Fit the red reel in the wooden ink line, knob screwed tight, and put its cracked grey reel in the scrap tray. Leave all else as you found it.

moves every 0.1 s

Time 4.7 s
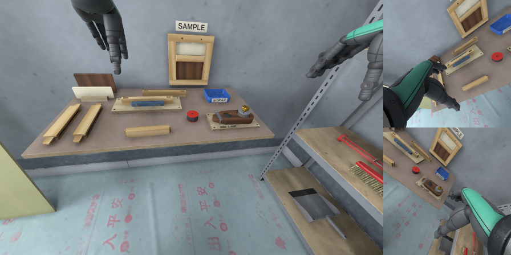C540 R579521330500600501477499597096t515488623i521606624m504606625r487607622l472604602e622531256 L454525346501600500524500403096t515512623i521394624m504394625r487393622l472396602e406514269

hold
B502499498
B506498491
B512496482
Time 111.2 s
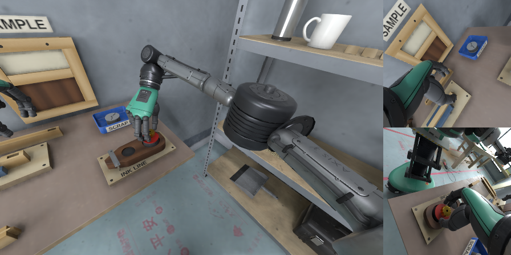C540 R470575340500600500473500404041t515519624i524575626m507575626r490540566l478539559e527531304 L396556321500600500523500403060t515491624i523416626m506416625r490460566l479461559e372533221

R500499500500502500500t500502500i500497500m500498500
R501499500500507500500t500508500i500492500m500492500e512498504
R501500500500524500500t500512500i500487500m500487500
R501500500500542500500t500512500i500488500m500488500e562503514
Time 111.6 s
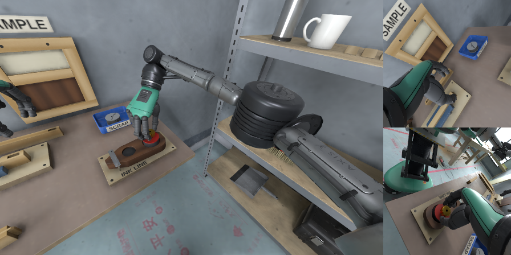C540 R470575340500600500460501408026t515526625i524567626m507568626r490540566l478539559e534531307 L396556321500600500523500403060t515491624i523416626m506416625r490460566l479461559e373533221

R501499499500555500500t500501500i500498499m500498499
R501500500500561500500t501506498i499496498m499496497r500500499l500500499e573498502
R501500500500561501500t503513496i498494497m499493496r500500497l501500497
R501499499500558501500t503517495i498491497m499491496e550481493
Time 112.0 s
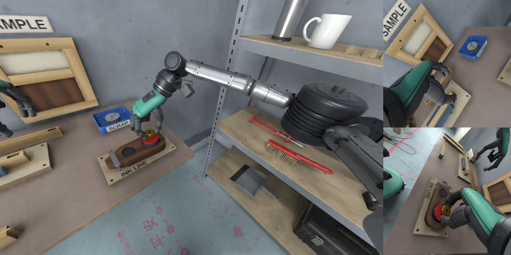C540 R469575340501600500406501466024t515527624i524566626m506567626r490540565l479539558e561530308 L395556321500600500523500403060t515491624i523416626m506416625r490460566l479461559e372533221

R501499499500553501500t503515495r500500497l501501497e536470491
R500499500500549501500t503516495i499489497m500490496r500500497
R500499499500546500500m500490497r500500497l501501498
R501500499500545500500t502516496r500500497l500500498
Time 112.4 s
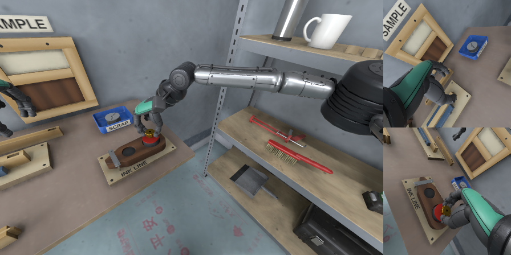C540 R469575340500600500407501536023t515528624i525565625m506567625r490540561l479540555e571518305 L396556321500600500523500403060t515491624i523416626m506416625r490460566l479461559e372533221

R501500499500545500500e492479497
R501500499500545499500r500501497l500500498e487495502
R500500499500551498500
R500501500501558498500
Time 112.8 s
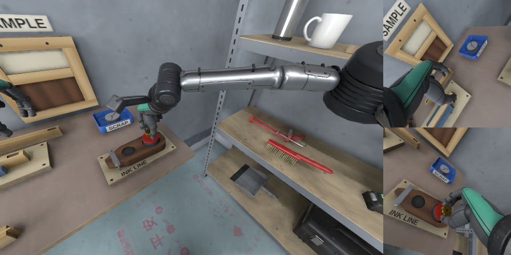C540 R469574340500600499448501586023t515529624i525566625m506567626r490541558l479540552e566513305 L396556321500600500523500403060t515491624i523416626m506416625r490460566l479461559e372533221

R500500500501562498500m500489496r500501499l500501499e450489502
R501500500501563498500
R501500500501563498500e441500497
R500501500500563498500m499491497r499501499l500501499e440503493
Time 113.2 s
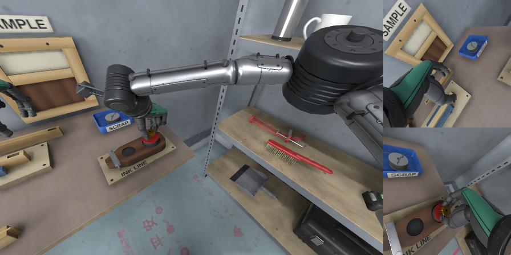C540 R469575340499600500533501594023t516527624i525565625m507565625r490541557l478541552e545512306 L396556321500600500523500403060t515491624i523416626m506416625r490460566l479461559e373533221

R500500500500563499500
R499500500501561499500
R500500500500542499500e467522494
R500500499500518499500
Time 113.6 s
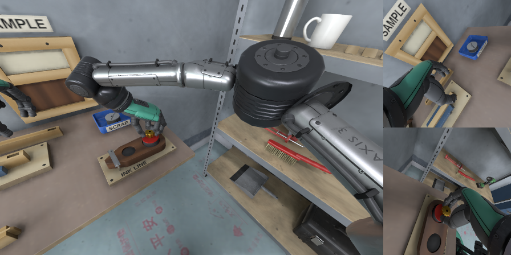C540 R469575340500600500591500542022t515527624i525565625m506565626r490542556l478542551e525518302 L396556321500600500523500403060t515491624i523416626m506416625r490460566l479461559e373533221

hold
hold
R500500500500498500500t501515496i498492498m500493497r500501500
R500499500500492500500t500506498i499497499m500497499
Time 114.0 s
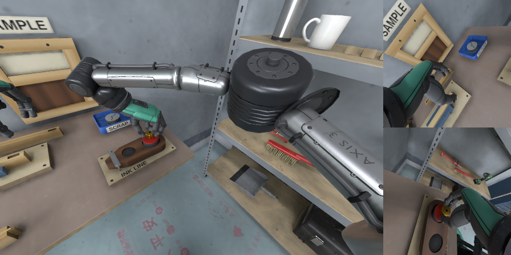C540 R469575340500600500592500539023t516527624i525565625m506565625r490542556l478542551e524519302 L395556321500600500523500403060t515491624i523416626m506416625r490460566l479461559e372533221

R500499500500472501500t500499500i500501500m500501500r500499500
R501500500500451501500m500501500r500499500
R501500500500440501500t500498500i500501500m500502500e551483509
R501500500500437501500t499498500i500502500m500502500
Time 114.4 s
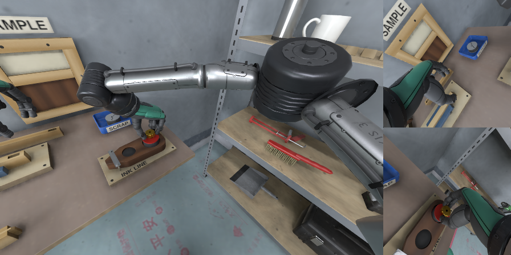C540 R469575341500600500555500584027t516525625i525567626m506567626r490542556l478542551e538514305 L395556321500600500523500403060t515491624i523416626m506416625r490460566l479461559e372533221

R501499499500437501500t499496500i500505500m500504500l500500501e557493504
R501499498499438501500t499494500i500507500m500507500r500498503l500499501
R501499499499438501500r500499506l501498505e553507499
R501499500500438502500t500498500i499503500l500499503
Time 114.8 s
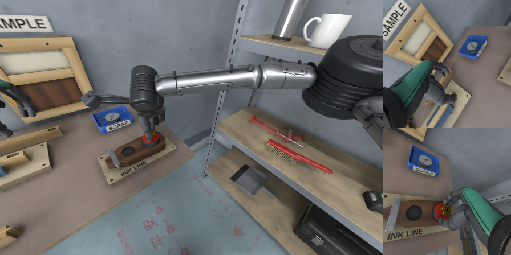C540 R469574340501600499470501595039t515519625i525573626m506574626r490540559l478540553e561513306 L396556321500600501523501403060t515491624i523416626m506416625r490460566l479461559e372533221

R501499500500444502500r500500503l501499505e538513496
R500498501500450502500r500500502l501499504
R500498501500454502500r500500502l501499504
R500500502500454502500r500500502l500500502
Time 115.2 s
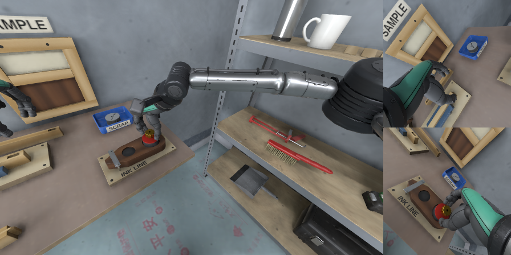C540 R469575340501600500413501549040t515519625i524574626m506575626r490540563l479539558e571520305 L395556321500600500523500403060t515491624i523416626m506416625r490460566l479461559e372533221

R500499502500454501500r500500502
R500499502500452501500r500500502
R500499501500449501500
R500500501500445501500
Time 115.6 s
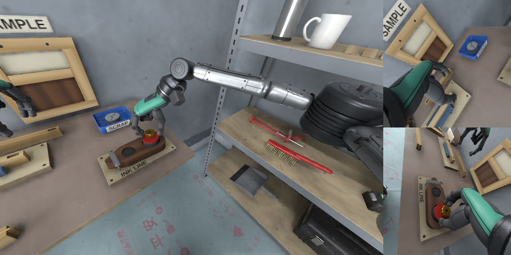C540 R469574340500600500401500483040t515519625i524574626m506575626r490540566l479539559e566530308 L396556321500600500523500403060t515491624i523416626m506416625r490460566l479461559e372533221

R500500500500441500500
R500500500500440500500e434501500
R500500500500444500500
R500500501501449500500
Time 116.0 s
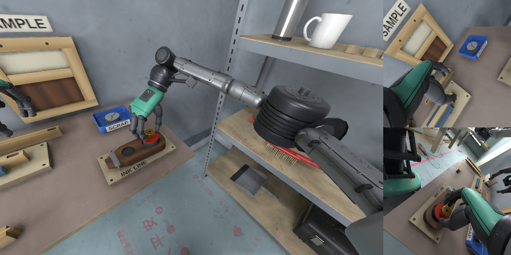C540 R470574340499600500445499416040t515519625i524574626m506575626r490540566l479539559e541533308 L396556321500600500523500403060t515491624i523416626m506416625r490460566l479461559e372533221

R500499500501465499500
R500499499501485499500
hold
R502500501
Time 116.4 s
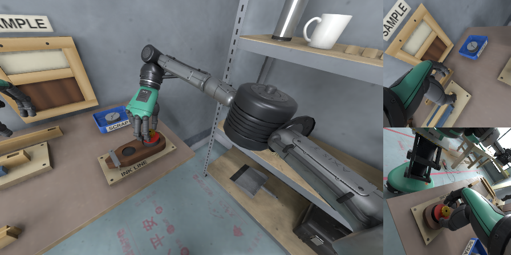C540 R470574340499600500473499404040t515519625i524574626m506575626r490540566l479539559e528531305 L396556321500600500523500403060t515491624i523416626m506416625r490460566l479461559e373533221

Rt500502500i500498500m501498500
R500499500500501499500t500508500i500492500m501492500
R500500499500504499500t500512500i500488500m500487500
R500500500500521500500t500512500i500488500m500487500e533501509
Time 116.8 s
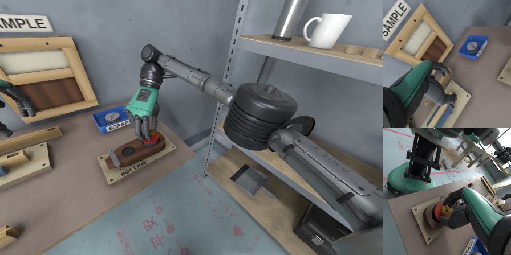C540 R470574340500600500471500404026t515526625i524567626m507568626r490540566l479539559e528531305 L396556321500600500523500403060t515491624i523416626m506416625r490460566l479461559e373533221

R501500500501540500500t500504499i500498499m500498499
R502500500500553500500t501510497i499497498m500497497r500500498l500500498
R501500500500559500500t502516494i498494497m499493495r500500497l501500497e572502504
R500499500500561501500t503516495i498493498m499491496r500500497
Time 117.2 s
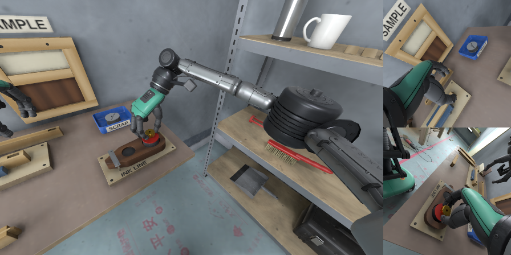C540 R470575340501600501418501443023t514528624i524566625m506568625r490540564l479539558e554533309 L396556321500600500523500403060t515491624i523416626m506416625r490460566l479461559e372533221

R500499499500559501500t503514496i498492498r500500497l501501497e554486494
R500499499500555501500m500492497r500500497e539475492
R500499499500550501500r500500497l500500498
R500499499500546501500t502514496r500500497l500500498
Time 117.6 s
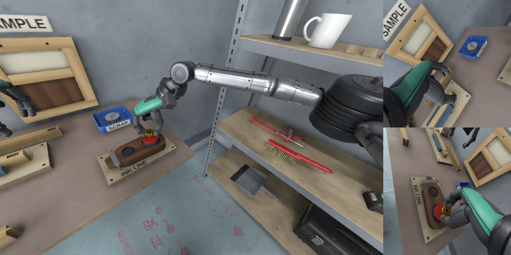C540 R469575340501600500402501518023t515528624i524566625m506567625r490540561l479540555e571524306 L396556321500600500523500403060t515491624i523416626m506416625r490460566l479461559e372533221

R500499499500545500500
R500500499500545499500r500501497l500501498e495482498
R500500500500546499500
R500500500500551499500
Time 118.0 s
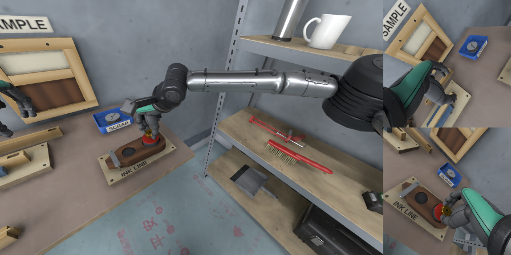C540 R469575340500600500431500573023t515529624i524566625m506567625r490541557l479541552e569517305 L396556321500600500523500403060t515491624i523416626m506416625r490460566l479461559e372533221

R500500500500558499500r500501499l500501499
R500500501500562499500e451489503
R500500501500563498500
R500500501500564498500t501514496r499501499
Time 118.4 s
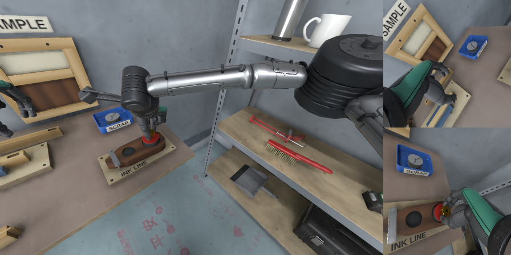C540 R469574340499600499509501600023t516528624i523566625m506566625r490542556l478542551e552513307 L396556321500600500523500403060t515491624i523416626m506416625r490460566l479461559e372533221

R500500501500564498500e441507495
R500499501500563498500
R500499500500562498500
R500499499500545499500
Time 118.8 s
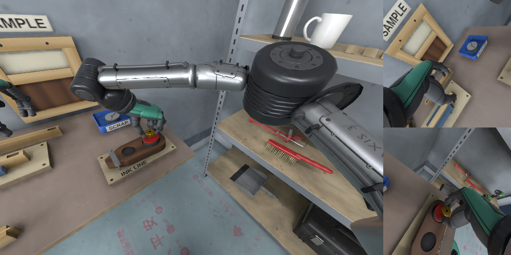C540 R469574340500600500583500555023t514527624i523565625m506566625r490542556l478542551e529518304 L396556321500600500523500403060t515491624i523416626m506416625r490460566l479461559e373533221

R500499499500521499500
hold
R501499499500500500500
hold
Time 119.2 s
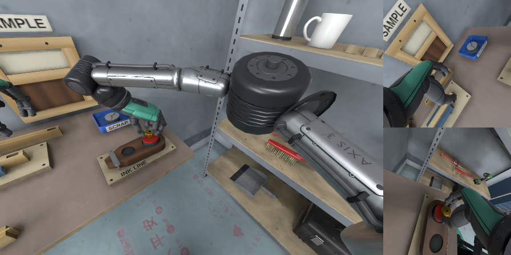C540 R469574340500600500592500539023t514527624i523565625m506566625r490542556l478542551e525520302 L396556321500600500523500403060t515491624i523416626m506416625r490460566l479461559e372533221

hold
R500499500500498500500t502514496i499494498m500494498r500501500
R500499500500492500500t501506498i500497499m500497499
R500499500500473501500t500499500i500501500m500501500r500499500e521484504
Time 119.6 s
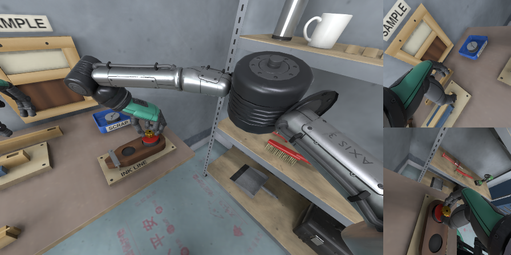C540 R469574340500600500590500543024t515527624i523565625m506566625r490543556l478542551e526520303 L396556321500600500523500403060t515491624i523416626m506416625r490460566l479461559e373533221

R501500500500452501500r500499500e538477507
R502500499500440501500t500498500i500501500m500501500
R502500498499438500500t499498500i500502500m500502500
R501499499500437501500t499497500i500504500m500504500
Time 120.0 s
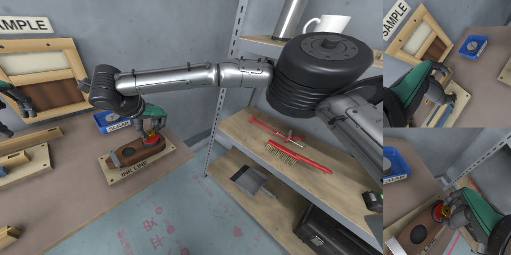C540 R469575341500600500535500594028t515524624i524568625m506568625r490542556l478542551e544513306 L395556321500600500523500403060t515491624i523416626m506416625r490460566l479461559e372533221

R500499499500437501500t500495500i500507500m500506500r500500503l501498502
R500500498500437501500r500499504l501497503e554509499
R501499499500439501500r500499507l500498505
R501499500500444502500e537513496
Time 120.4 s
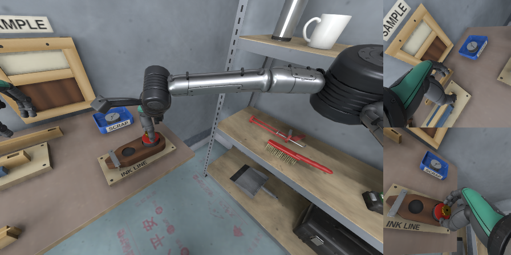C540 R469575340501600500449501586039t515520624i524574625m506574625r490541561l479539555e565516306 L396556321500600500523500403060t515491624i523416626m506416625r490460566l479461559e372533221

R501499501500450502500r500500504l501500503
R500499501499453502500l501500502
R500499501499454501500r500500502
R500500502500454501500l500500502e494519504
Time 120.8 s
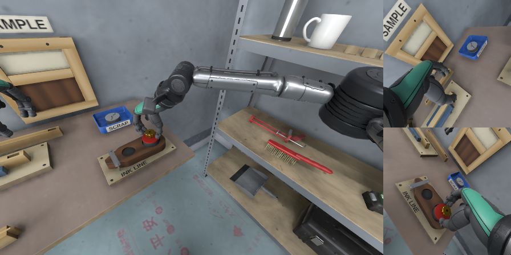C540 R469574340501600500406501534040t515519624i524574625m506574625r490541565l479539558e572523306 L396556321500600500523500403060t515491624i523416626m506416625r490460566l479461559e372533221

R500500501500452501500
R500499501500449501500
R500500500499446501500e459517507
R500500501500442501500
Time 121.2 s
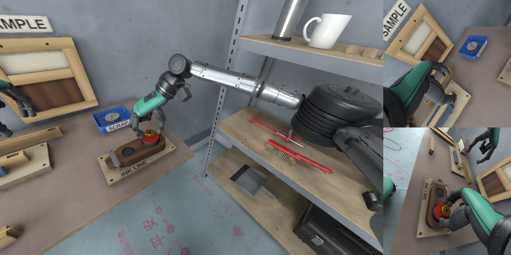C540 R470575340500600500407500464040t515519624i524574625m506574625r490541566l479539559e561531308 L396556321500600500523500403060t515491624i523416626m506416625r490460566l479461559e372533221

R500499500501440501500
R500501500500443500500
R500500500501449499500
R500499500501466499500
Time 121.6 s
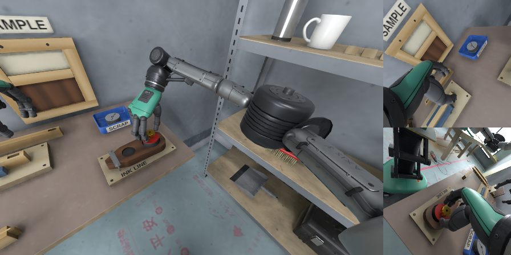C540 R470575340499600499461499408040t515519624i524574625m506574625r490541566l479539559e534532306 L396556321500600500523500403060t515491624i523416626m506416625r490460566l479461559e373533221

R501499499501485499500
hold
hold
R500500501
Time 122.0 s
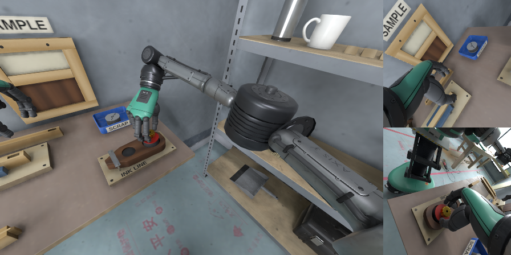C540 R470575340499600500473500404040t515519624i524574625m506574625r490541566l479539559e528531305 L395556321500600500523500403060t515491624i523416626m506416625r490460566l479461559e372533221

hold
Rt500504500i500496500m500496500
R500499500500502500500t500509500i500490500m500490500
R500499500500511500500t500511500i500489500m500488500e518498506
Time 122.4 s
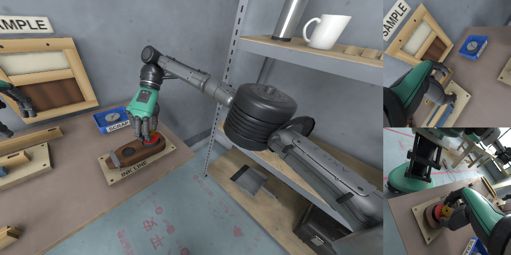C540 R470575340500600500472500404031t515523624i524570625m506570625r490541566l479539559e528531305 L396556321500600500523500403060t515491624i523416626m506416625r490460566l479461559e372533221

R500500500500530500500t500510500i500489500m500490500
R501500500500547499500t500499500i500499500m500499499
R502500500500557500500t502506498i499498498m500497497r500500499l500500499e574502507
R501501500500561500500t503513496i498495497m500493496r500500497l501500497
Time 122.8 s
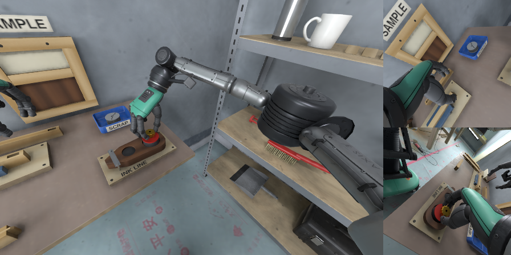C540 R469575340501600501425501434025t514526624i524566626m506567625r490541566l478539559e550532309 L396556321500600500523500403060t515491624i523416626m506416625r490460566l479461559e372533221

R501499499500560501500t503516496i498492498m500491497e561489495
R500499499500557501500t502514496r500500497l501501497e547478492
R500499499500553501500i499491498m500490497r500500497
R500500499500548501500t502514496l500501498e518468492
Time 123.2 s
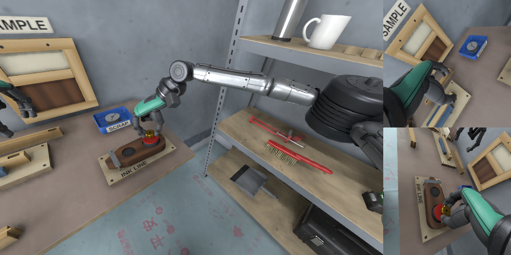C540 R469575340501600500400501509023t515528624i524566625m506566625r490541562l479540555e569525306 L395556321500600500523500403060t515491624i523416626m506416625r490460566l479461559e372533221

R501500499500545501500r500500497l500500498
R501500499500545500500l500500498
R501500499500545499500e490485499
R501500499500547499500r500501497l500501498e483496503
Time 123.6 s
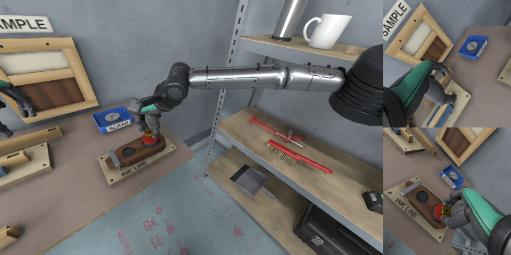C540 R469575340500600500425500566023t515528624i524565625m506566626r490541559l479540553e570514304 L396556321500600500523500403060t515491624i523416626m506416625r490460566l479461559e373533221

R500501499500553499500
R500501500500559499500
R500500500501562498500e448492502
R500500500501563498500t502515496r500501499l500501499
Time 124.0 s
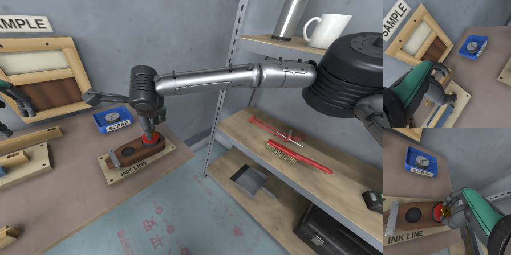C540 R469575340499600499496501600023t515527624i524565625m506565625r490541557l478541551e555512306 L396556321500600500523500403060t515491624i523416626m506416625r490460566l479461559e372533221

R500500500500563498500e440498495
R500500501500563499500e441503492
R500500501500563498500
R499499500500557499500e453525492
